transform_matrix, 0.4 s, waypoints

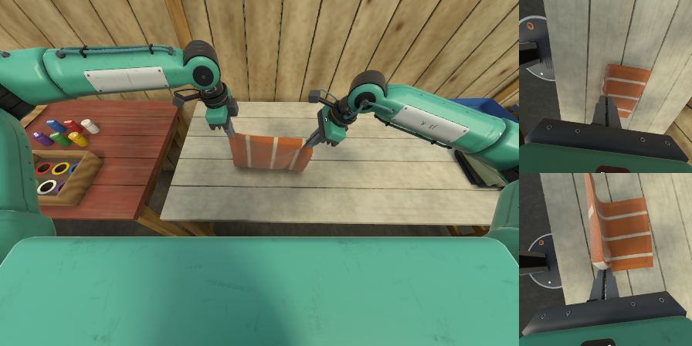R 502 -164 1011, 9 36 -93, 100 -6 7, 4. L 520 90 1042, 6 -14 -99, 100 -5 7, 3. Base. Head 0 58. Camera 124 -1 1438, 53 0 -85, 0 -100 0
right matrix: 0.031 0.995 0.091 0.502 0.929 -0.062 0.365 -0.164 0.369 0.073 -0.927 1.011; gripper: 0.004
left matrix: 0.063 0.996 0.059 0.520 0.988 -0.054 -0.145 0.090 -0.141 0.068 -0.988 1.042; gripper: 0.003
base: 0.000 0.000 0.000
head: 0.000 1.011

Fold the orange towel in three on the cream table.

right matrix: 0.034 0.995 0.091 0.475 0.929 -0.065 0.366 -0.162 0.370 0.072 -0.926 0.980; gripper: 0.000
left matrix: 0.061 0.997 0.056 0.493 0.988 -0.053 -0.143 0.094 -0.140 0.064 -0.988 1.012
head: -0.001 1.009
